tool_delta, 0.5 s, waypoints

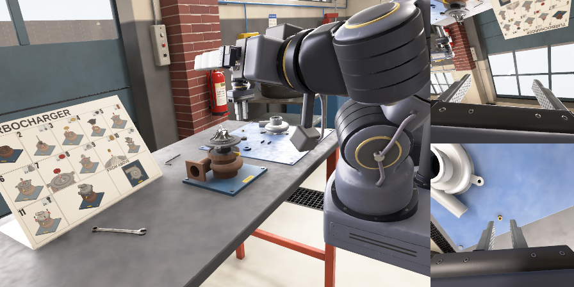R 86 325 1305, -1 100 -3, -84 -2 -55, 26. L 28 43 472, -53 7 85, -83 -27 -49, 110. Base. Camera 394, -3 32 95, 100 10 0

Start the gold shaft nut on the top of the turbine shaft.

R493494555502498496500 L500500500500500500500 B500500500
